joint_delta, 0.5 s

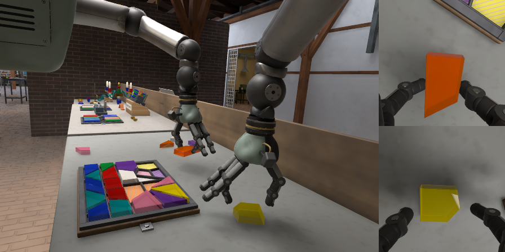R joints 92 45 -116 109 -66 -4 2, 457 -232 49, -4 2 -100, -87 49 4, 74, tips 0 -47 145, 23 98 133, 0 45 147, -23 100 132. L joints 94 24 -115 101 -64 0 94, 497 91 72, 0 -5 -100, -31 95 -5, 38, tips 0 30 145, 23 -89 140, 0 -26 146, -23 -88 141. Torso joints 849. Base. Camera 69 -568 298, 54 82 -19, 84 -54 5

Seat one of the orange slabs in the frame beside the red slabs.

R500499500499500501500501t500499500i500504496m500500500r500504497 L532403484608507538151485t500489497i500499500m500517495r500505502 B500500500
